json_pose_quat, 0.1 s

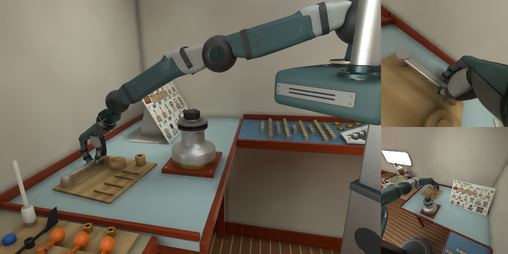R 575 587 42, -5 6 -100, 75 66 0, 15, tips 15 29 124, 21 58 126, 4 59 125. Base. Camera -322 660 408, 85 -44 -30, -47 -88 -4
{"arm": {"position": [0.575, 0.587, 0.042], "rotation": [0.037, -0.414, -0.910, -0.018], "gripper": 0.015, "thumb": [0.015, 0.029, 0.124], "index": [0.021, 0.058, 0.126], "middle": [0.004, 0.059, 0.125]}, "base": [0.000, 0.000, 0.000]}

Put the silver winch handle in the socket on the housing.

{"arm": {"position": [0.575, 0.587, 0.044], "rotation": [0.037, -0.413, -0.910, -0.018], "gripper": 0.000, "thumb": [0.017, 0.049, 0.118], "index": [0.020, 0.043, 0.120], "middle": [0.004, 0.053, 0.123]}}
